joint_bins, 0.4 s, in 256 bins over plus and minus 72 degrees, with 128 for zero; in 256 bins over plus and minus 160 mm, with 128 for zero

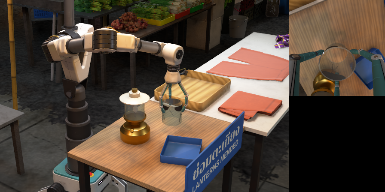R joints 115 21 -116 100 108 -69 129, 589 -23 132, 0 0 -100, 53 -85 0, 93, tips 0 -52 199, 46 27 200, -46 27 200. Torso joints 327. Base. Camera 1296 -1847 1092, -39 82 -42, 90 43 0

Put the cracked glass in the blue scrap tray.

126 136 127 111 129 122 105 113 128 128 128 128 128 128 128 128 128 128 128 128 128
